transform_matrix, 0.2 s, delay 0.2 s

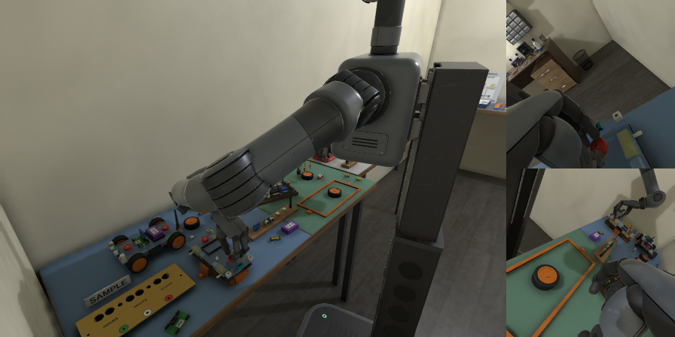R 267 -369 121, 0 1 -100, 12 99 1, 31, tips 17 14 109, 27 79 110, 6 44 75, -13 40 67. L 337 309 81, 1 0 -100, 99 -13 1, 13, tips 17 -31 124, 25 -62 125, 6 -59 123, -13 -41 67. Base. Camera -37 802 632, 46 -78 -42, -87 -49 -4
right matrix: -0.993 0.117 -0.004 0.267 0.117 0.993 0.006 -0.369 0.005 0.005 -1.000 0.121; gripper: 0.031; thumb: 0.017 0.014 0.109; index: 0.027 0.079 0.110; middle: 0.006 0.044 0.075; ring: -0.013 0.040 0.067
left matrix: 0.129 0.992 0.014 0.337 0.992 -0.128 -0.004 0.309 -0.002 0.014 -1.000 0.081; gripper: 0.013; thumb: 0.017 -0.031 0.124; index: 0.025 -0.062 0.125; middle: 0.006 -0.059 0.123; ring: -0.013 -0.041 0.067
base: 0.000 0.000 0.000

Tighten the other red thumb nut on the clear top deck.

right matrix: -0.993 0.117 -0.004 0.267 0.117 0.993 0.006 -0.369 0.005 0.005 -1.000 0.122; thumb: 0.017 0.013 0.109; index: 0.027 0.079 0.111
left matrix: 0.842 0.540 0.012 0.336 0.540 -0.842 0.000 0.307 0.010 0.006 -1.000 0.082; gripper: 0.018; thumb: 0.016 -0.030 0.124; index: 0.025 -0.061 0.124; middle: 0.006 -0.070 0.128
base: 0.000 0.000 0.001
